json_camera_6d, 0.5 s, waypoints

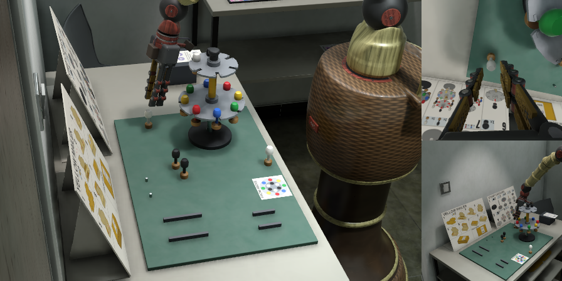R -171 -132 1888, -25 85 46, 54 51 -66, 34. Base. Camera 1146, 4 -80 -60
{"arm": {"position": [-0.171, -0.132, 1.888], "rotation": [0.801, -0.084, 0.593, 0.545, 0.513, -0.663], "gripper": 0.034}, "base": [0.000, 0.000, 0.000]}

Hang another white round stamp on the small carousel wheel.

{"arm": {"position": [-0.182, -0.102, 1.904], "rotation": [0.805, -0.080, 0.588, 0.538, 0.516, -0.667], "gripper": 0.034}, "base": [0.000, 0.000, 0.000]}
